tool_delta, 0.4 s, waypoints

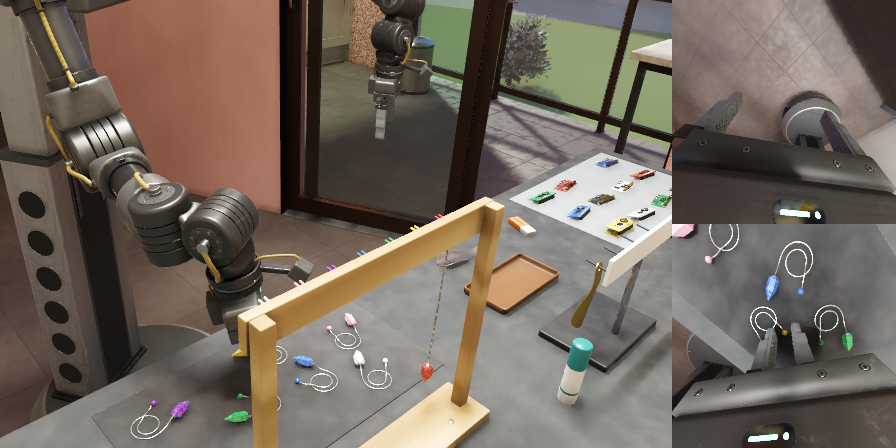R -82 580 653, 20 98 3, 18 0 -98, 21. L 138 529 1418, 0 100 0, -26 0 -97, 110. Base. Camera 609, 2 49 87, 100 -4 0

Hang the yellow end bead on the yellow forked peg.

R497501515500500500500 L500500500 B500500500
